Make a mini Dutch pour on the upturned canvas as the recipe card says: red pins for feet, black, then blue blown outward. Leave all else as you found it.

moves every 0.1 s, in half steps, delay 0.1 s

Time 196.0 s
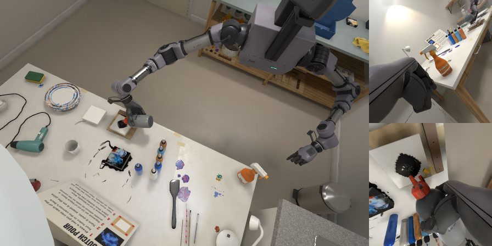C562 R467761377532528410537584539059t515513624i525592626m505583625r486587622l464586609e506704459 L687753330468593482581537545000t521456580i520453625m505456574r489460566l473462560e763696416

Ri503498501l496496500
Ri503495500l496496500
Ri503495500m500488497l496496501
Ri503497500l496496501
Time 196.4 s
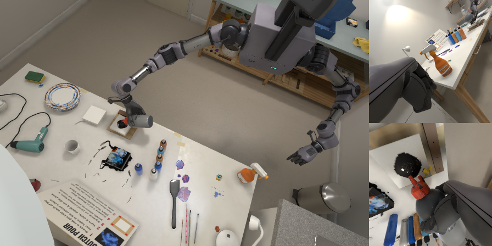C562 R467761377532528410537584539059t515513624i525591626m505583625r486587622l464586609e506704459 L687753330468593482581537545000t521456580i520453625m505456574r489460566l473462560e763696416

Ri503499501l496496501
Ri503499501m500487497l495495501
Ri503498501l495495501
Ri503496500l495495500
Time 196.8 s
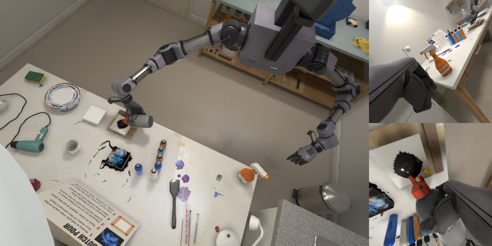C562 R467761377532528410537584539060t515513624i525594627m505583625r486587622l464586609e506704459 L687753330468593482581537545000t521456580i520453625m505456574r489460566l473462560e763696416

Ri503495500l495496500
Ri503496500l495496500
Ri504499501l495496501
Rt498512499i504501501m500491499l495496501
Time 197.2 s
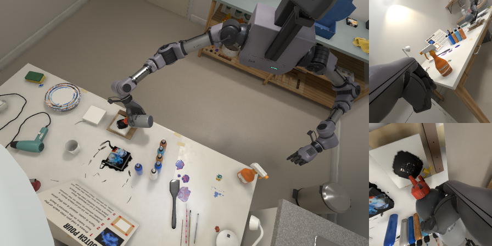C562 R467761377532528410537584539059t515513624i525592626m505583625r486587622l464586608e506704459 L687753330468593482581537545000t521456580i520453625m505456574r489460566l473462560e763696416

Rt498510499i503501500m500492498l496496501
Rt498509499i503499500r500498500l497496501
Rt498508499i503499500m500492498l497497501
Rt498507500i503500500m500493499r500499500l497497501
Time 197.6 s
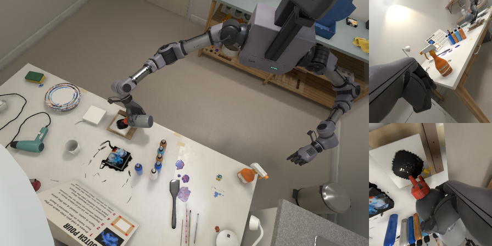C562 R467761377532528410537584539061t515513624i525594626m505583625r486587622l464586609e506704459 L687753330468593482581537545000t521456580i520453625m505456574r489460566l473462560e763696416

R500498500501500503500i503500500l497496501
R498498499502500510500t498506500i502500500l497497500
R497498501501500521500i502500501m500492499l497497500
R497500501503500530500i502500500l498497500
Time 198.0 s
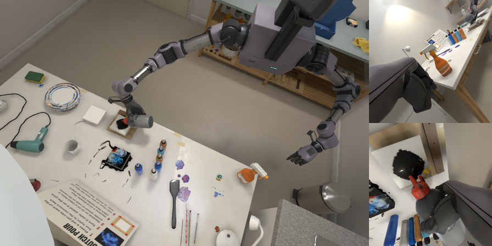C562 R466761377530531410530587540062t515512624i525596626m505583625r486587622l464586609e506704463 L687753330467593482581537545000t521456580i520453625m505456574r489460566l473462560e763696416

R499502502504500538500i502499500r500499500l498497501
R500500500503500544500i502498500l498497501
R500500500504500546500i502499500l498497501
R499500502505500545500i502500500l498497501
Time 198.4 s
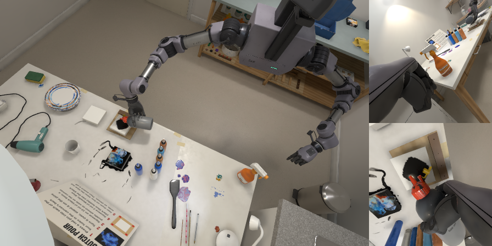C562 R466762377518542411501590543062t514512624i525595626m505583626r486588622l464586609e507702474 L687753330467593482581537545000t521456580i520453625m505456574r489460566l473462560e763696416

R500502500504500542500t500506499i502500500l498497501
R499502497500500536500i502500500l498497500
R501500498501500525500t501506500r500499500l498498500
R498498499500502513500i500499500l498498500
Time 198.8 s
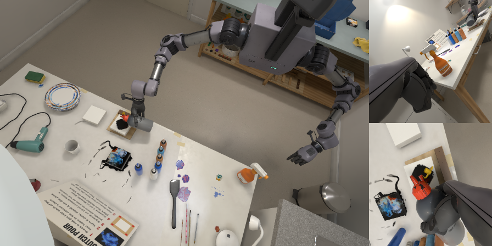C562 R466763377507547412477587544062t514513624i525596626m505583626r486588622l464586609e509705479 L687753330468593482581537545000t521456580i520453625m505456574r489460566l473462560e763696416

R497500501500502504500l498497501
Rl498497501
R500498500l498497500
Rm500493499l498498500
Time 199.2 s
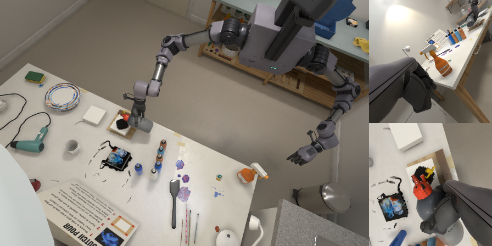C562 R465763377505547412475586545061t515513624i525595626m505583626r486588622l464585609e510705479 L687753330468593482581537545000t521456580i520453625m505456574r489460566l473462560e763696416

R497490496500498500500t501508500i500499501m500490498l498498500
R495478491500494504500t501509500l498497501
R494456479500488509500i500498501l498497501
R496432467497482514500t501509499l498497500
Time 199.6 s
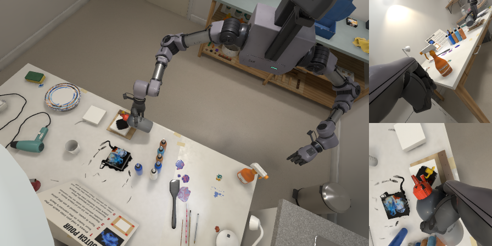C562 R465758375507547412470585543062t515513624i525596626m505583626r486588622l464585609e509704478 L687753330468593482581537545000t521456580i520453625m505456574r489460566l473462560e763696416

R499416457496476518500i500497500l497498500
R505410449493472519500i500497500l497498500
R516412445489470519500i500498500r500498500l497498500
R528418443485468517500l497497501
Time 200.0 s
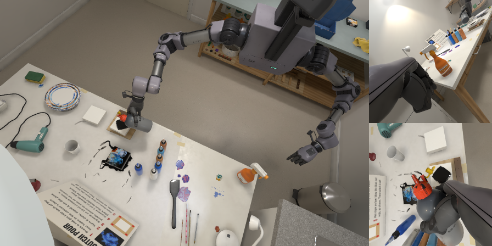C562 R467740364518544412450581531060t515513624i525594626m505583626r486588622l464585609e505699475 L687753330468593482581537545000t521456580i520453625m505456574r489460566l473462560e763696416

R538426441483468516500l497497501
R549434437480470514500l497497501
R559444438474470512500l497498500
R566452439472470511500l497498500
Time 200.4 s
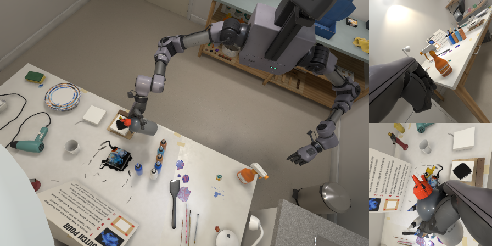C562 R478725351534534412437577505060t515513624i525594626m505583626r486587622l464585609e506703469 L687753330468593482581537545000t521456580i520453625m505456574r489460566l473462560e763696416

R573460438468472511500l497498500
R577466438466474510500l497497500
R581474439464476509500l497497500
R580480441463478511500i501500500l497497501
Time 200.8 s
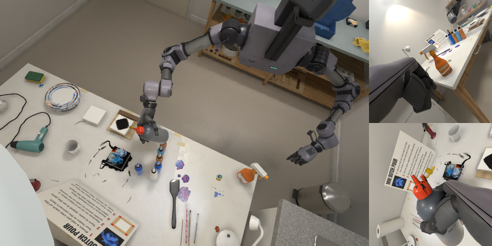C562 R495717338550516415432569473060t515513624i525594626m505583626r486587622l464585609e515715461 L687753330468593482581537545000t521456580i520453625m505456574r489460566l473462560e763696416

R584490443464480514500l497498501
R588498443463484517500l497497501
R590512444466488519500t502509500l497497500
R585524448473494523500l497498500
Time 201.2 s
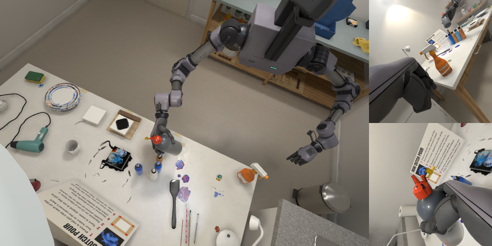C562 R514716325559501419429548448061t515513624i525594626m505583626r486587622l464585609e533730450 L687753330468593482581537545000t521456580i520453625m505456574r489460566l473462560e763696416

R580536455480496528500l497497500
R580550459485498531500l497498500
R578560465492498530500i501499500l497498500
R576564468500498531500t500509499i501499500l497498501
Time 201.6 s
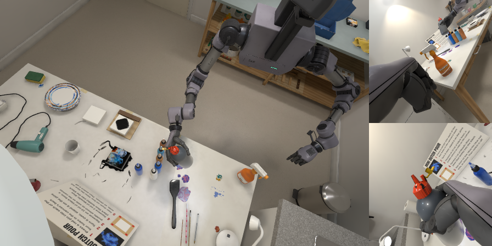C562 R532727316561505421422525442061t516513624i525594626m505583626r486587622l464585609e556739441 L687753330468593482581537545000t521456580i520453625m505456574r489460566l473462560e763696416

R570566474504498533500i501499500l497498501
R568570480507496535500i501499501l497498501
R568572484512494535500i501500501l497497500
R568572489515492534500l497498500
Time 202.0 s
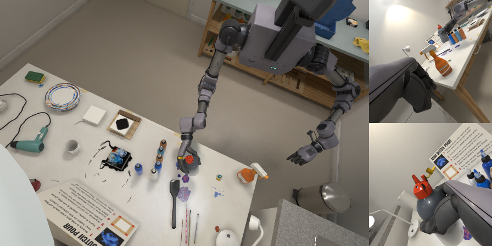C562 R548743311559525423420507441061t515512624i525595627m505582626r486587622l464585609e574741436 L687753330468593482581537545000t521456580i520453625m505456574r489460566l473462560e763696416

R564572491515490532500i501498500l497498500
R556570494515490529500t502510500i501497500l497499500
R542562496512492521500i501498500l497499500
R523552498507496512500i501499500l497499500
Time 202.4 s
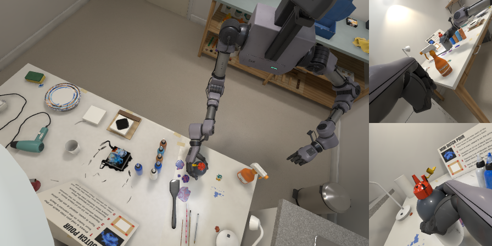C562 R560759310557545431424497436061t516512624i525594626m505582625r486587622l464584609e585740434 L687753330468593482581537545000t521456580i520453625m505456574r489460566l473462560e763696416

R509540500504498506500i501500500l497499500
R502526501
R498512499t500510499i501499500
R498504499
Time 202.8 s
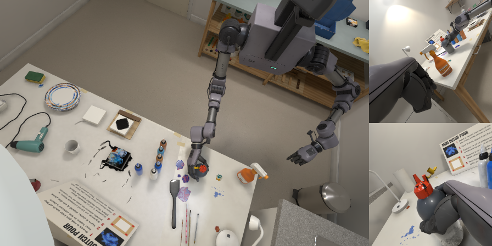C562 R561766310556547432424496435061t516512624i525594626m505582625r486587622l464584609e585740434 L687753330468593482581537545000t521456580i520453625m505456574r489460566l473462560e763696416

hold
hold
R500502500499500502500
R500506500498500504500
R501508498496500503500
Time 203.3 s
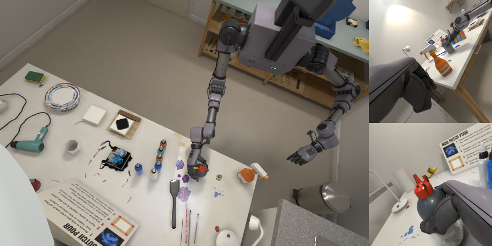C562 R561767310556547432424495435060t515513624i525594626m505582625r486587622l464584609e585740434 L687753330468593482581537545000t521456580i520453625m505456574r489460566l473462560e763696416

R501508498496500503500
R498510499
R498510499
R500498500
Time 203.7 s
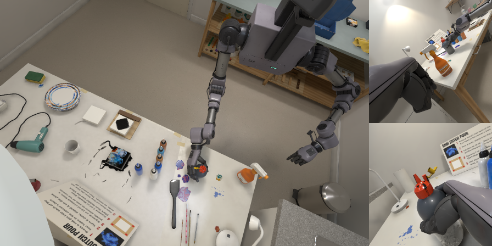C562 R561769310555547431424492435060t516513624i525594626m505582625r486586622l464584609e585740434 L687753330468593482581537545000t521456580i520453625m505456574r489460566l473462560e763696416

Rt498509499i501500500m500492498r500499500
hold
hold
Rt500509500i501499501
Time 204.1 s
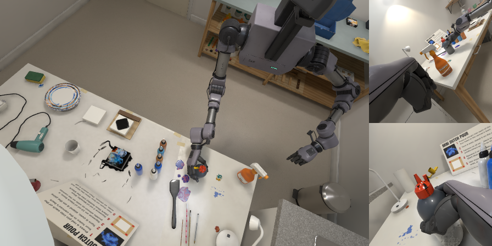C562 R561768310555547431424492435061t515513624i525595626m505582625r486586622l464584609e585740434 L687753330467593482581537545000t521456580i520453625m505456574r489460566l473462560e763696416

hold
R500500500t500508500i501499500m500493499
Rt500504500m500498500
Rt500501500i500500499m500501500r500501500
Rt500500499i500501500l500501500
Rt500499500i500502500m500501500r500501500l500502500
Rm500501500r500502500
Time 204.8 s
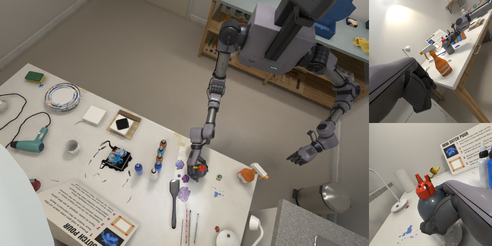C562 R561768310555547431424492435063t515511624i525596626m505583625r486587622l464585609e585740434 L687753330468593482581537545000t521456580i520453625m505456574r489460566l473462560e763696416

Rt500498500i500502500m500503500r500503500l499503500
Rt501492500i501506499m500508500r499506500l499505500
Rt501484500i501508498m500513500r499509500l498507498
Rt500485501i501508498m500514500r499510500l498507497
Rt500488499i500504499m500512499r499511500l498509496
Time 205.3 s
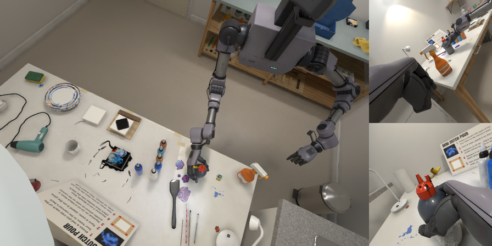C562 R561768310555547431424492435086t515498624i526604624m505594626r485596622l462592608e585740434 L687753330468593482581537545000t521456580i520453625m505456574r489460566l473462560e763696416

Rt500493499m500509500l498508496
Ri500499501m500505500l499505498
hold
hold
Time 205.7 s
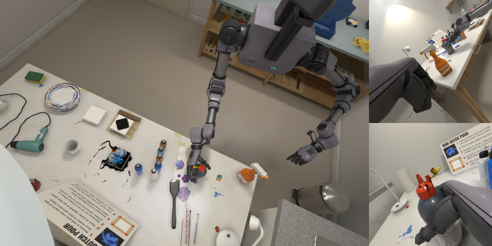C562 R561768310555547431424492435096t515489623i526607624m505605626r484605622l460602603e585740434 L687753330467593482581537545000t521456580i520453625m505456574r489460566l473462560e763696416

Ri500499500
hold
hold
Ri500503499
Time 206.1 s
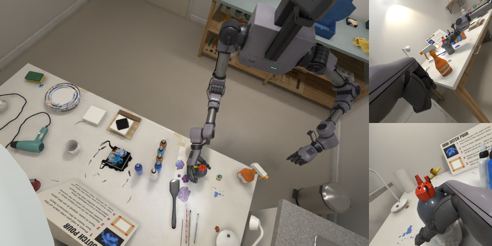C562 R561768310555547431425492435096t515488623i526602625m505605625r484605622l460602603e585740434 L686753330467593482581537545000t521456580i520453625m505456574r489460566l473462560e763696416

Ri500504499
Ri500505498
hold
Ri500501500
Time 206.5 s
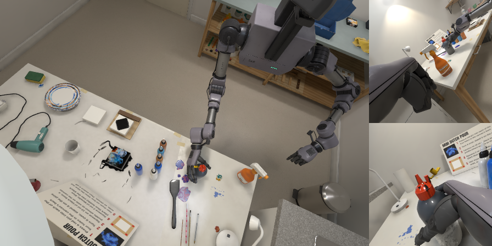C562 R561768310555547431425492435096t515488623i526607624m505605625r484605622l460602603e585740434 L687753330468593482581537545000t521456580i520453625m505456574r489460566l473462560e763696416

Ri500499501
hold
hold
hold
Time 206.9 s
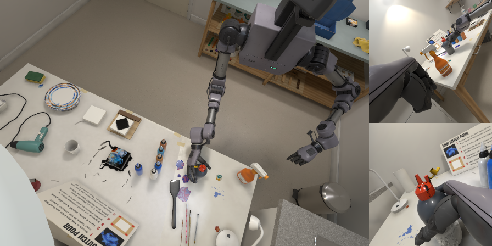C562 R561768310555547431424492435096t515488623i526604625m505605625r484605622l460602603e585740434 L687753330468593482581537545000t521456580i520453625m505456574r489460566l473462560e763696416

hold
R500500500i500502499
hold
R500500500500498500500i500503499
R499500502
R498498504i500504499
R494496508t500501500i500501500
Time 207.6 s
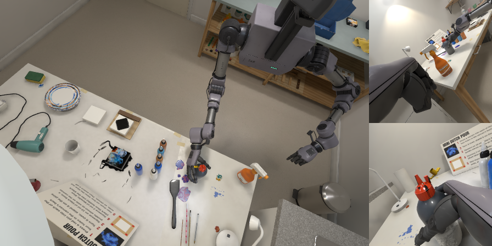C562 R561768310556547431425492434096t515488623i526606624m505605625r484605622l460602603e584740434 L687753330467593482581537545000t521456580i520453625m505456574r489460566l473462560e763696416

R489494513
R480492522i500499500
R473488532
R465484539
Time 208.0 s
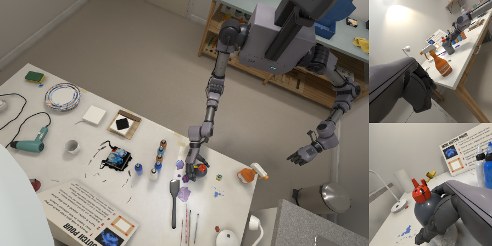C562 R558767314555547431425493434096t515489623i526605624m505605625r484605622l460602603e582742439 L687753330467593482581537545000t521456580i520453625m505456574r489460566l473462560e763696416

R464482542
R469486536
R480490523
R490494511
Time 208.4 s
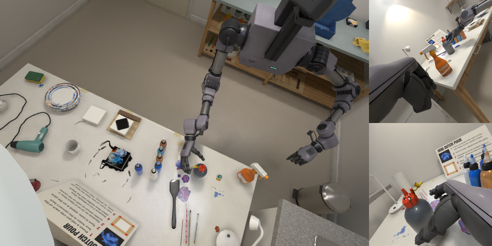C562 R551763322555547431425492434096t515489623i526605624m505605625r484605622l460602603e576743446 L686753330467593482581537545000t521456580i520453625m505456574r489460566l473462560e763696416

hold
hold
hold
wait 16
R500486500t500506501i499494501m500499500r500499500 L488496505503500504500
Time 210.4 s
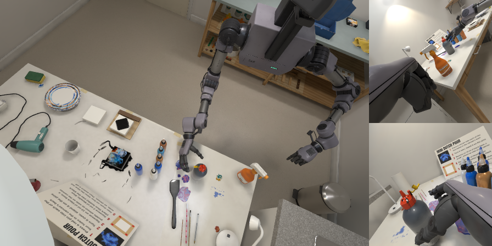C562 R550763323556547431425492434096t515489623i526605624m505605625r484605622l460602603e576743446 L687753330468593482581537545000t521456580i520453625m505456574r489460566l473462560e763696416

R500470500t500510501i499491501m500495500r500496500l501497502 L473492514509500509500
R498448499t500512501i499489501m500492500r501492500l501494503 L453486524514502516500
R498430499t500506500i499494500m500490500r501490500l502492504 L436480531518504522500
R500416500t500506500i499495500m500490500r501490500l502492503 L424472536520506523500
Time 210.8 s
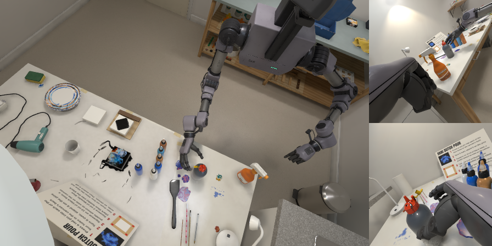C562 R550754323555547431425492434081t515500624i525594625m505599625r485598622l461597606e576743446 L679751334459591489578540548000t521456580i520453625m505456574r489460566l473462560e760703417

R500406500t500503500i500496500m500495500r500496500l501497501 L418468540522508524500
R500404500m500496500r500496500l500498501 L421462539520510523500
R498406499l500498501 L422458537518514522500
R501412498m500498500 L424452536514518516500
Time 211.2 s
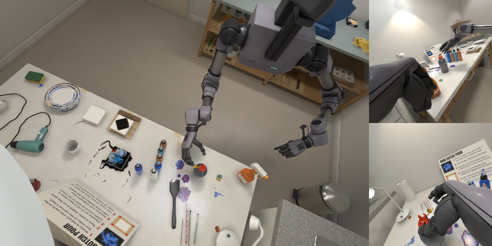C562 R550734323555547431425493435071t515504624i524590625m505591625r485591622l462592608e576742441 L661743344444583506574546549000t521456580i520453625m505456574r489460566l473462560e749717419

R500420500 L426446533510520512500
R498442499 L438444518500520500500
R500464500 L452444499491518491500
R501480498 L474444472481510480500
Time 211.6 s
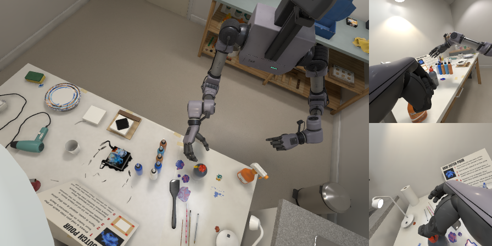C562 R550719323555547431425493434071t515504624i524590625m505590625r485590622l463589609e575741435 L646731350442580517578548540000t521456580i520453625m505456574r489460566l473462560e732730414

L495448446474500472500
L513446433474488472500
L524444429476480477500
L528444434478476482500
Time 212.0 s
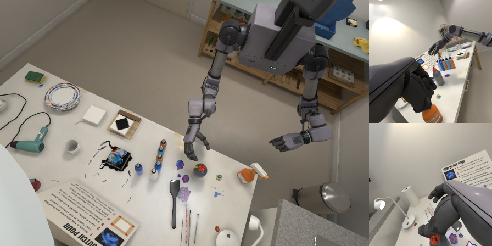C562 R550718323555547431425492434071t515504624i524590625m505590625r485590622l463589609e574740434 L646720337458591501585539535000t521456580i520453625m505456574r489460566l473462560e720732400

L526444442481474489500
L518454458486478493500
L511470474491486496500
L503486488
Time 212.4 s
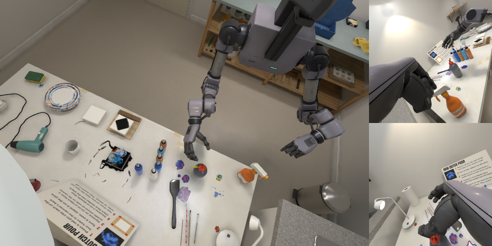C562 R550718323555547431425492434071t515504624i524590625m505590625r485590622l463589609e574741434 L651709326467593483582537544000t521456580i520453625m505456574r489460566l473462560e716730392

L502496496498498499500
hold
hold
hold
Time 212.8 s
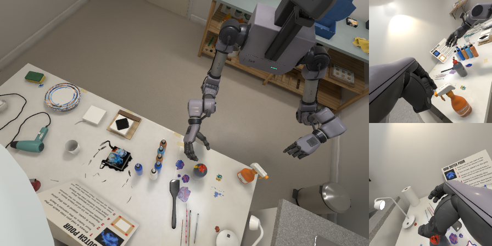C562 R550718323556547431425492434071t515504624i524590625m505590625r485590622l463589609e574741434 L652708325468593482581537545000t521456580i520453625m505456574r489460566l473462560e715730392

B502494498
B506485495
B510473492
B513463489
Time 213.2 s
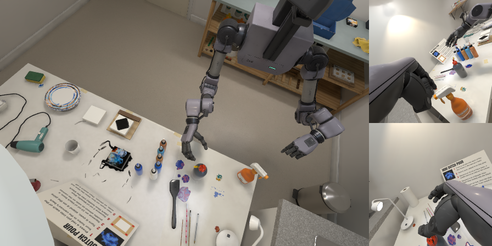C562 R543718323555547431424493435071t515504624i524590625m505590625r485589622l463589609e568741435 L644708324467593482582537544000t521456580i520453625m505456574r489460566l473462560e708730390

B516454487
B518447484
B520443483
B521440482
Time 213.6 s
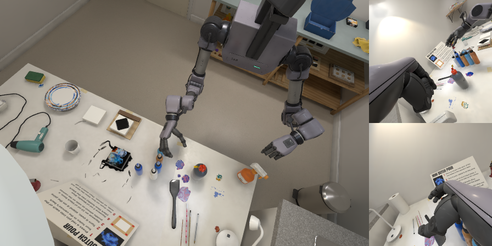C562 R512718327551547428421493439071t515504624i524590625m505590625r485589622l463589609e543741437 L614708323467593484584537540000t521456580i520453625m505456574r489460566l473462560e681730386

B521439482
B520440482
B520443483
R499500502 B518449484
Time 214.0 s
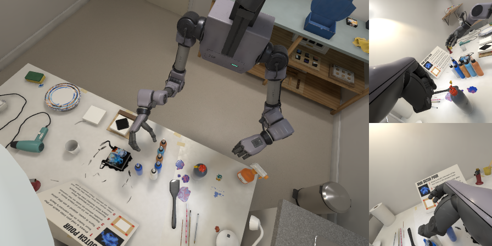C562 R477718333547547426418492443071t515504624i524590625m505590625r485589622l463589609e515741441 L578708323466593485586537536000t521456580i520453625m505456574r489460566l473462560e650731382

B516454486
B513462489
B510472492
B506483494
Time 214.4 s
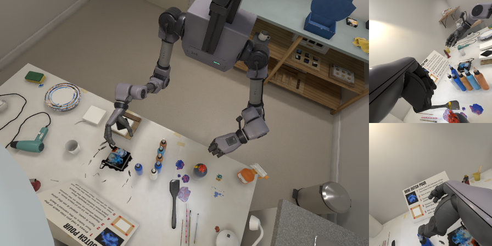C562 R455718337545547424416492446071t515504624i524590625m505590625r485589622l463589609e496741444 L555708324465593487587537533000t521456580i520453625m505456574r489460566l473462560e629731381

hold
hold
hold
hold
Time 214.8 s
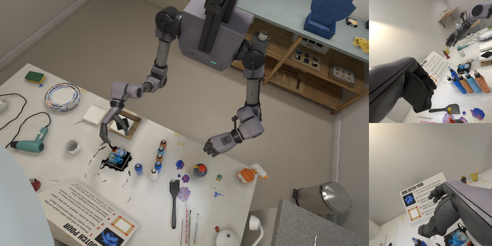C562 R454718338544547424416493446071t515504624i524590625m505590625r485589622l463589609e494741445 L554708324465593487587537532000t521456580i520453625m505456574r489460566l473462560e627730381

hold
hold
hold
R504514495500496500500
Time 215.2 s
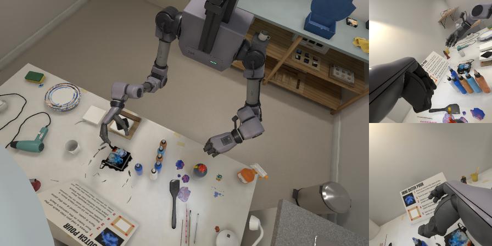C562 R453718338544547424416492447071t515504624i524590625m505590625r485589622l463589609e494741445 L554708324465593487587537532000t521456580i520453625m505456574r489460566l473462560e627730381

R507532490499492497500
R511556481500486496500
R517576475499482493500
R519590471499478493500
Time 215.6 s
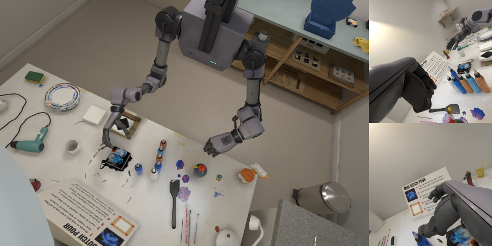C562 R456729334553545428421495438071t515504624i524590625m505590625r485589622l463589609e493741447 L554708324465593487587537532000t521456580i520453625m505456574r489460566l473462560e627731381

R519594469499478493500
R519596469497478492500
R522596469497476492500
R522594469499476493500
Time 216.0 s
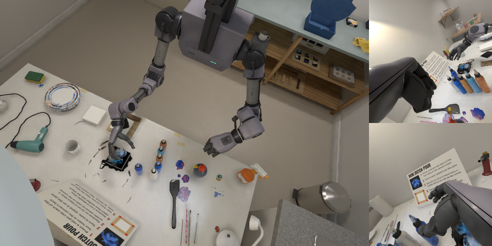C562 R461750328568540439434498425071t515504624i524590625m505590625r485589622l463589609e488740445 L554708324465593487587537532000t521456580i520453625m505456574r489460566l473462560e627731381

R518582473500480496500
R512562479500486496500
R509540487499490497500
R504520493
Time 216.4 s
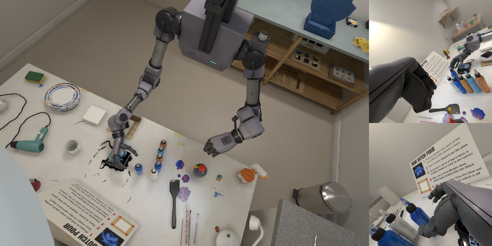C562 R465764323576537447443499418071t515504624i524590625m505590625r485589622l463589609e483737439 L554708324465593487587537532000t521456580i520453625m505456574r489460566l473462560e627731381

R501506498
hold
hold
hold
hold
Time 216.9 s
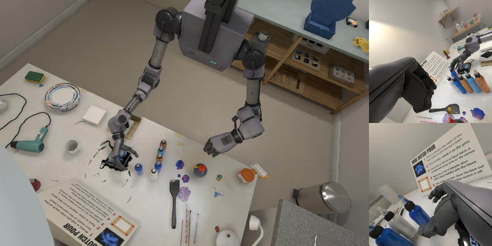C562 R465765323576538447443499418071t515504624i524590625m505590625r485589622l463589609e483736439 L554708324465593487587537532000t521456580i520453625m505456574r489460566l473462560e627730381

R507504495
R515510487
R526514479
R535520475
